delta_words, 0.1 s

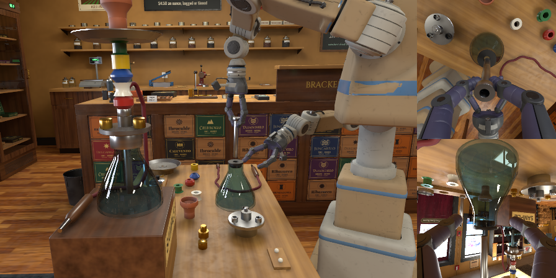R 152 321 1028, -76 47 -45, 51 0 -86, 68, tips 0 -43 146, 0 41 147. L 88 176 990, 0 100 0, -52 0 85, 7, tips 0 11 145, 0 -13 146. Base. Camera 462, 0 22 97, 100 1 0

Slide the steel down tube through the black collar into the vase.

R left 11 down 4 near 7 open 1t500500500i500500500 L right 0 tipaway 0 close 7t500468479i500548461 B500500500
